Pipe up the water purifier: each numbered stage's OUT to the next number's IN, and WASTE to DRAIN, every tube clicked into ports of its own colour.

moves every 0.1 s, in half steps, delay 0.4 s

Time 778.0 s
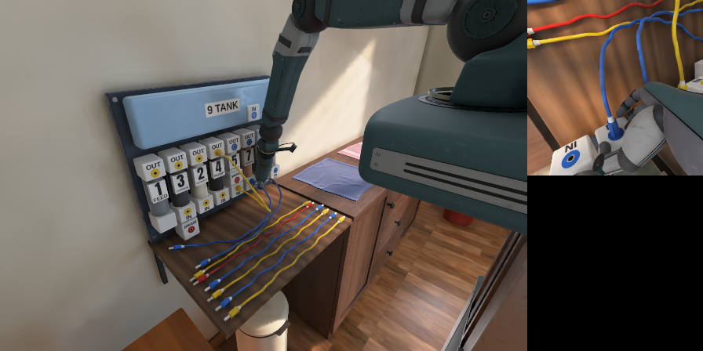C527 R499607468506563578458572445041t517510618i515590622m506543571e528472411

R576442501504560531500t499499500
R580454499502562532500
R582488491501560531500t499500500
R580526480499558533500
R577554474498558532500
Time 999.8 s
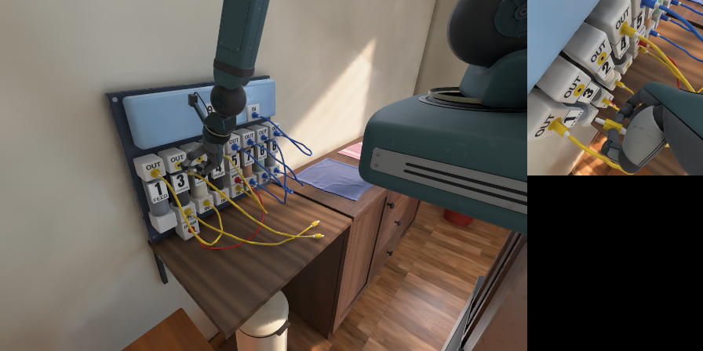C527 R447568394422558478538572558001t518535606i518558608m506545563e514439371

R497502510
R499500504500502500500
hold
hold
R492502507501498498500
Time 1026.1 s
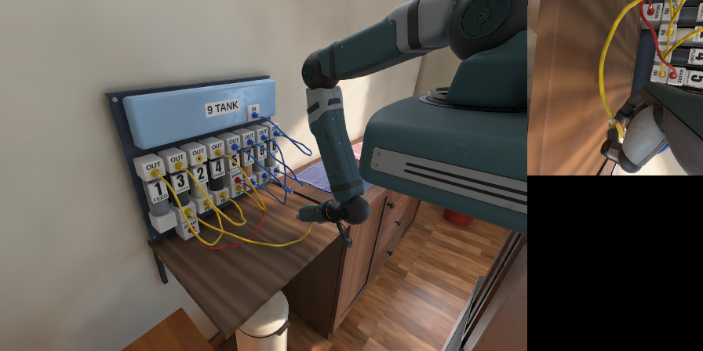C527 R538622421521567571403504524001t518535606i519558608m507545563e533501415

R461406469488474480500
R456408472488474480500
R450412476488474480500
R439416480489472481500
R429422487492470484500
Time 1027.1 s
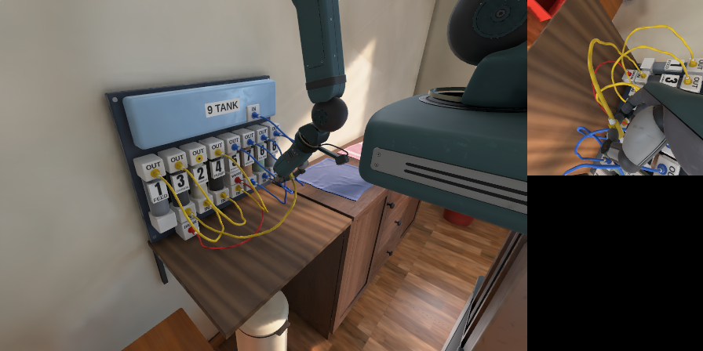C527 R514575407514575565411538476001t518535606i518558608m507545562e528432384

R398476513500472484500
R397500517498476486500
R399518517498480486500
R408528516499484489500
R422528512497486490500
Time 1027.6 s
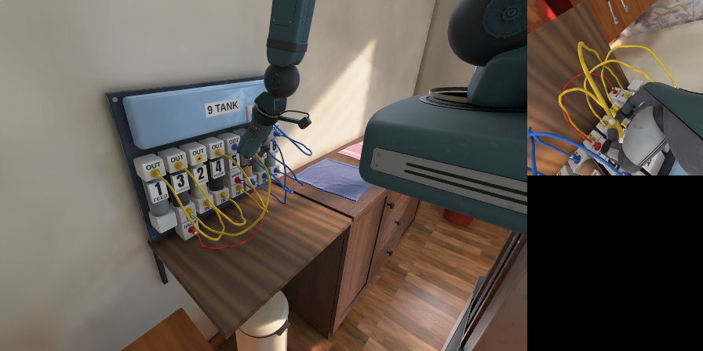C527 R488562409506574567427549453001t518535606i518558608m507545562e529425373

R437524509498490493500
R452520505498494496500
R466516504500496497500
R478510503
R487504500500498500500
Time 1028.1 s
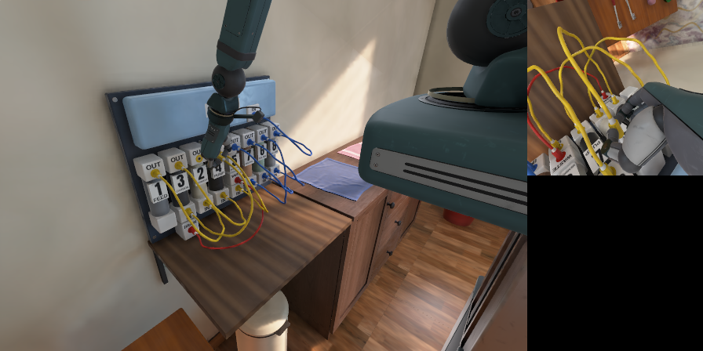C527 R465567414504575566441556441001t518535606i518558608m507545562e517437375

Rt504527481i507473476
hold
hold
R494500511495500491500
R488500518489502481500
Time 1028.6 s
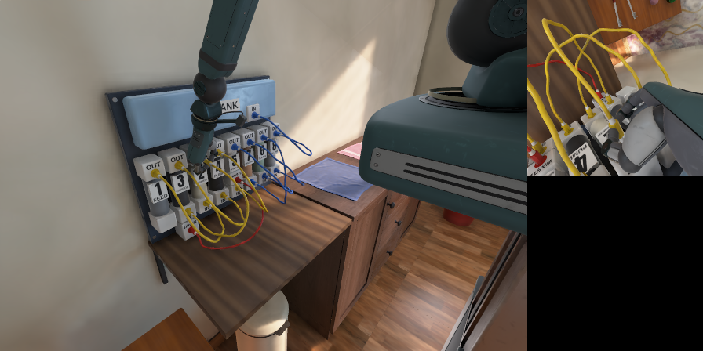C527 R458570415504575566444556439001t518535606i518558608m507545562e514442376

R486500517491502485500
R490500513
R494498508
R495498506
R493500505
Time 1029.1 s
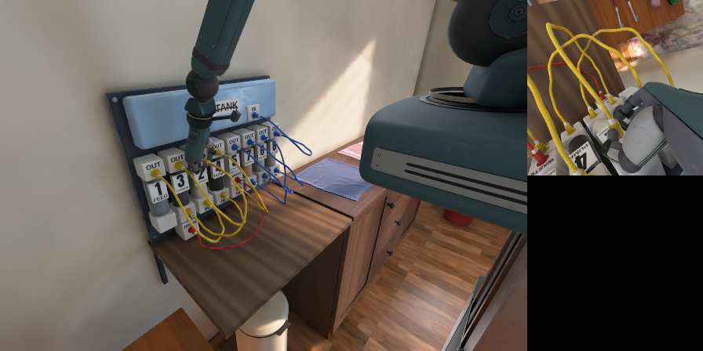C527 R456571417511577562449558437001t518535606i518558608m507545562e513445377

R493500505
R495500503
R496500505500502500500
hold
hold
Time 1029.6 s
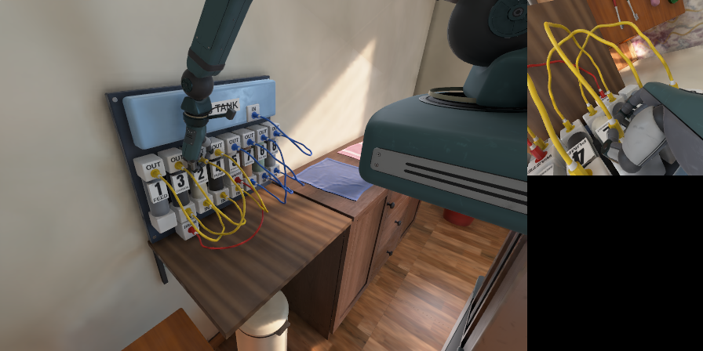C527 R454570419511577562449558437001t518535606i518558608m507545562e512447378

hold
R496498505500502500500
R493498509498504499500
R490498513498504499500
R488498516
R485496519t504526483
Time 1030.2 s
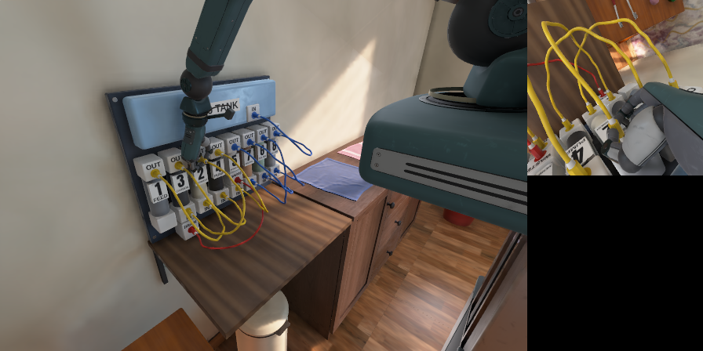C527 R454570419512577562449558437001t518535606i518558608m507545562e512447378

R485496519
R482494519500502503500
R480494522500504503500t503527481i506473478
hold
R482494519
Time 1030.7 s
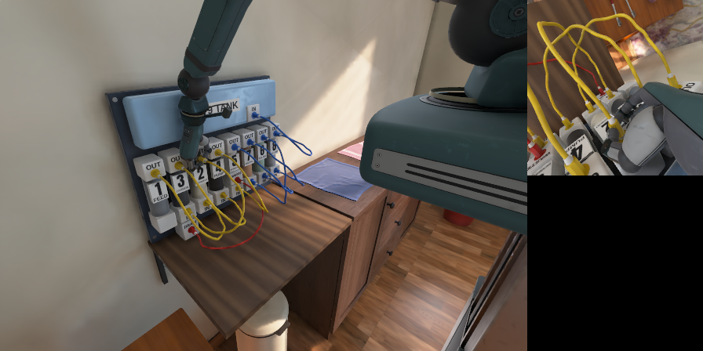C527 R453570421514578561448558437001t518536605i519558608m507545562e511449379

hold
hold
hold
R485494519
R483494522
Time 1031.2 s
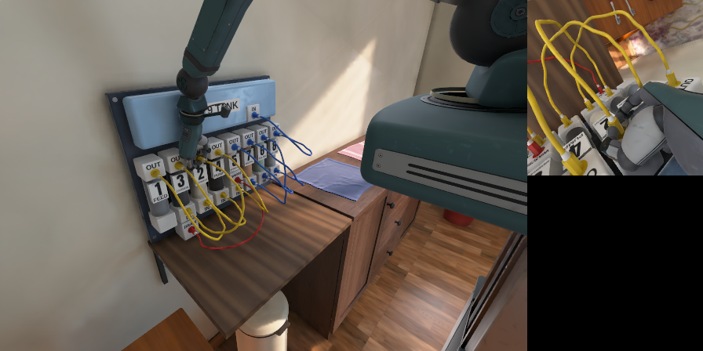C527 R452570422514578561448558438000t520537605i519559608m507545562e511450380

R481494523
hold
R480494522
hold
hold
R491496511t501514492i503483491
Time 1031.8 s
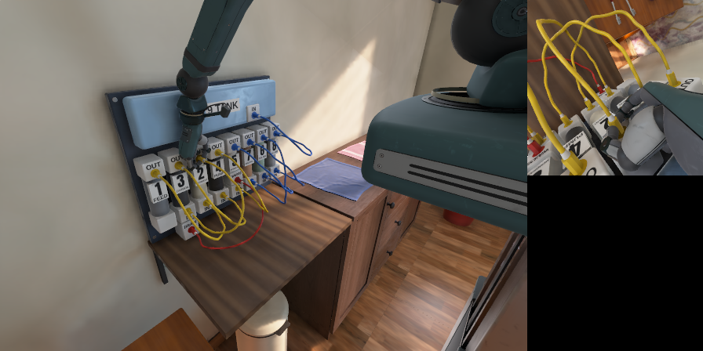C527 R451570422514578562448559438000t520538605i519560608m506545562e511450380

R499498502t500499500i500499500
R502500501500502500500t500498500i500501500
Rt500496501i500503500
Rt500494501i500505499m500500502
R498496499t499493501m500499508
R497478488500500500500t498496501i499503499m500499507
R498456473498496499500i499500499m499499511
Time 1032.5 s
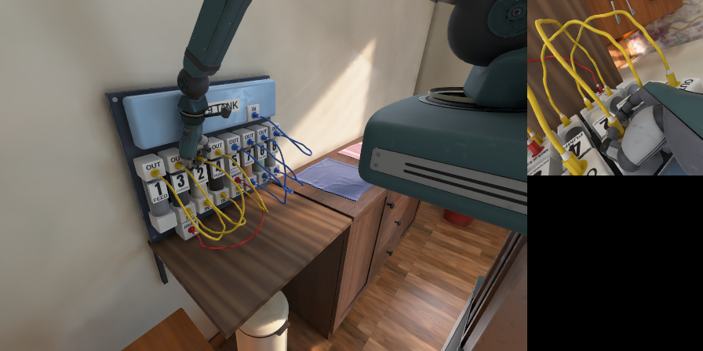C527 R452570422513578562448558438003t520536605i518562609m507545562e511449380

R525438466
R555432467498500496500i500499500m500500504
R585450473498504496500
R604474475498508496500
R612490474498508496500
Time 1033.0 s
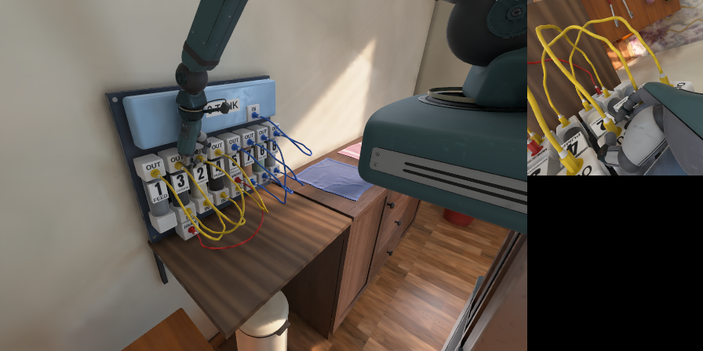C527 R452564419512578562449558437010t518529607i517566608m506543573e514442376

R613496470498508496500
R615500468498508496500
R615502469498508496500
R613504470498508496500
R611506473498510496500
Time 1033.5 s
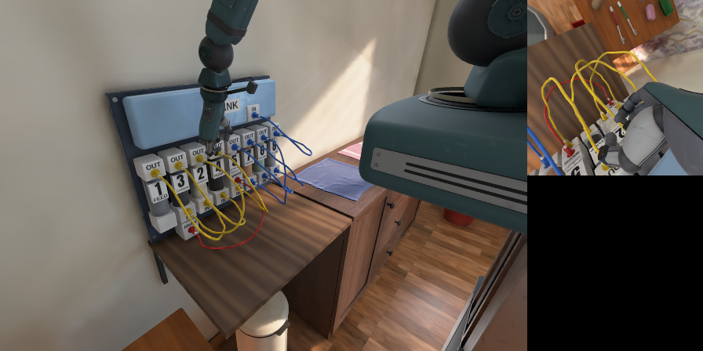C527 R476555411516578560448558438010t518529607i517565608m506543575e528425371

R598506476498510496500
R583506479498508496500
R562504486498506499500
R540502491498506499500
R521502496
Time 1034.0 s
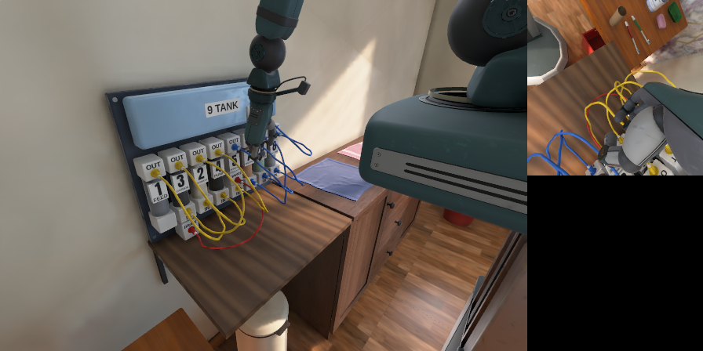C527 R506556402523579557444559442010t518529607i517565608m506543575e540417369

hold
hold
hold
hold
Rt499493500i499506500
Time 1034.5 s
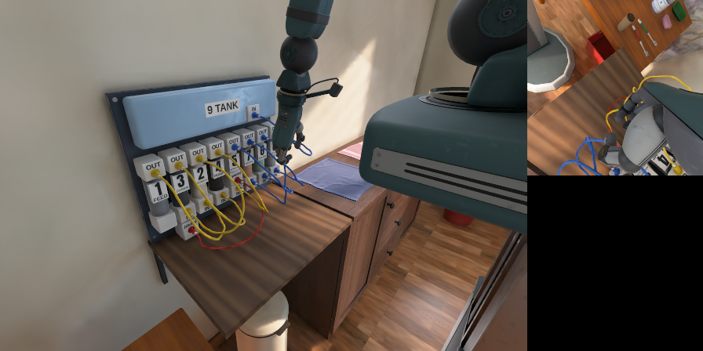C527 R518557399527579556442559444010t518529607i517565608m506543575e543415369

Rt498484505i498517506
Rt498481513i497523517
Rt500481516i499516515
hold
Ri501502502
Rt499498501
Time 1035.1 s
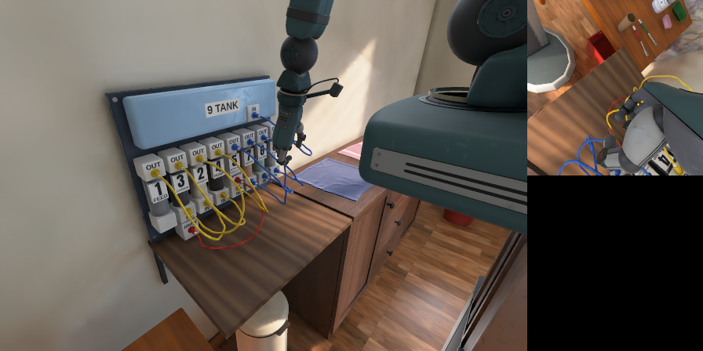C527 R518557399527579556442559444026t516519610i516576612m506543575e543415369

Ri500502501
Rt500499500
Rt500499500
hold
Rt499500500
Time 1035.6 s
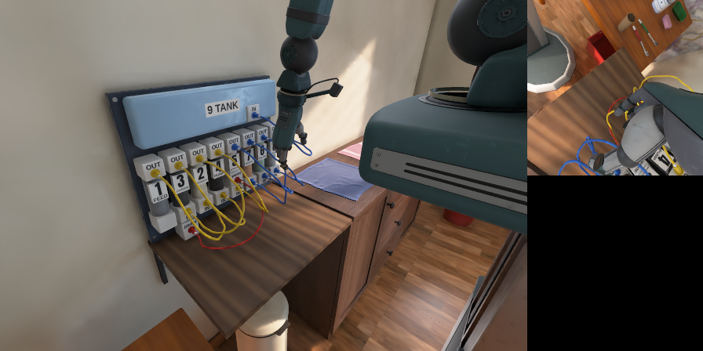C527 R518557399527579556442559444048t516504624i515590625m506543575e543415369

hold
hold
hold
hold
hold
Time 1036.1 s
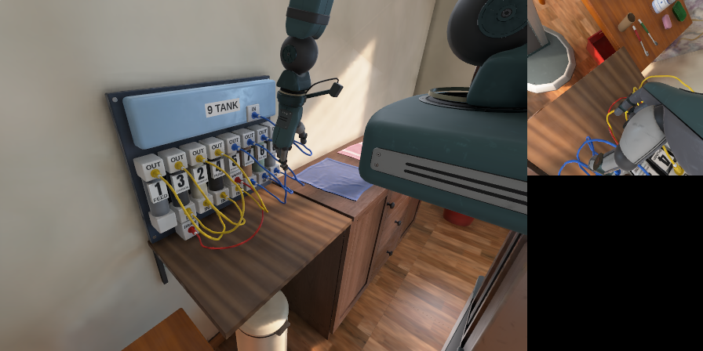C527 R518557399527579556442559444049t515503624i515591625m506543575e543415369

hold
hold
hold
